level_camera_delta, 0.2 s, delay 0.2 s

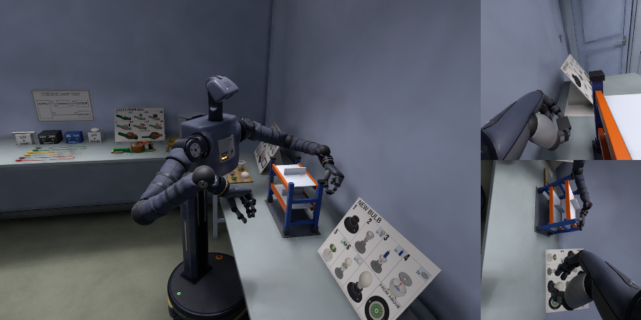R 40 572 865, 48 82 -32, 58 -3 81, 24, tips 15 28 124, 24 67 126, 6 66 126, -10 40 66, -21 39 60. L 450 657 1234, -21 85 -47, -57 29 77, 10, tips 15 -29 124, 15 -64 125, 7 -44 63, -10 -41 57, -21 -40 52. Base. Camera 855, 1 38 92, 100 -3 0

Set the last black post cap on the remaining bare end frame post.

R500500500500500500499t500500500m500499500l500500500 L470417507492525493490t501484495i502515495m500499499r500500500l500499499 B500500500
